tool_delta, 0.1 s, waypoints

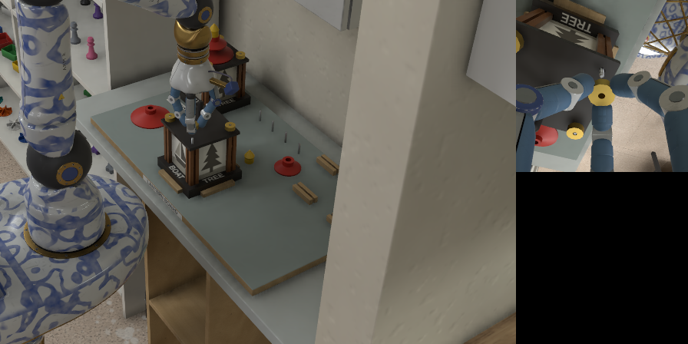R -78 981 1398, 1 100 0, -90 0 -45, 16, tips 0 -16 147, 14 8 146, -14 8 146. Base. Camera 1173, 3 62 79, 100 -5 0

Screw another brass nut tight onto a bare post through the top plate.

R498500503500499501486t500511495i489492494m511492494 B500500500
